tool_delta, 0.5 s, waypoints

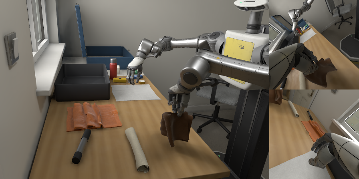R 23 438 1265, 0 100 0, -67 0 -75, 29, tips 15 28 134, 25 73 135, 7 73 135, -11 43 71. L 198 403 799, 1 100 -1, 24 -2 -97, 0, tips 17 -44 133, 26 -60 135, 7 -60 134, -11 -47 60. Base. Camera 551, 2 36 93, 100 -5 0

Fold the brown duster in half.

R500500500500500500499t500501499i501500500m500499499r500501500 L501493529490498499499t502479491i498511496m499510495r500500500 B500500500
